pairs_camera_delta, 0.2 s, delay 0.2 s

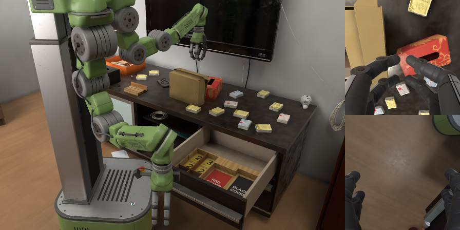R -31 294 989, 0 88 47, 8 -47 88, 126, tips 18 -74 147, 18 74 147, -18 74 147, -18 -74 147. L 148 -334 1758, 1 89 46, 68 -35 65, 8, tips 19 12 146, 18 -12 146, -18 -12 146, -18 12 146. Base. Camera 1271, 0 -88 -47

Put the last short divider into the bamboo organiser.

R: position x=+0 y=+0 z=+0 | L: position x=-105 y=-25 z=+50 rotation rx=-0.1 ry=-5.0 rz=-2.5 grip=+1 thumb thumb_x=+0 thumb_y=+0 thumb_z=+0 index index_x=+0 index_y=+0 index_z=+0 middle middle_x=+0 middle_y=+0 middle_z=+0 ring ring_x=+0 ring_y=+0 ring_z=+0
